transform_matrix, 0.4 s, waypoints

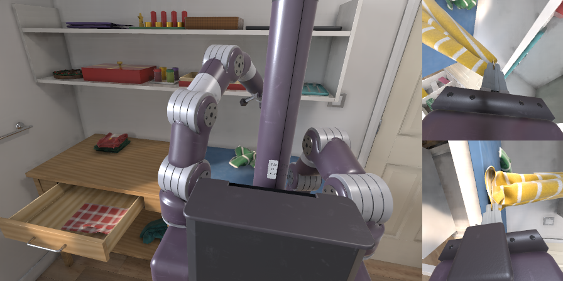R 495 -71 813, 95 26 -19, 18 5 98, 2. L 646 -22 1252, 82 -29 -49, 55 14 82, 3. Base. Camera -391 26 1537, 89 19 -42, 22 -98 1
right matrix: -0.263 0.182 0.947 0.495 0.965 0.054 0.258 -0.071 -0.004 0.982 -0.190 0.813; gripper: 0.002
left matrix: 0.170 0.550 0.818 0.646 0.945 0.144 -0.294 -0.022 -0.279 0.823 -0.495 1.252; gripper: 0.003
base: 0.000 0.000 0.000

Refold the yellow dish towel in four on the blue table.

right matrix: -0.061 0.405 0.912 0.464 0.998 0.056 0.042 -0.164 -0.034 0.912 -0.408 0.944; gripper: 0.000
left matrix: 0.103 0.421 0.901 0.554 0.987 0.072 -0.146 0.108 -0.126 0.904 -0.408 1.209; gripper: 0.005
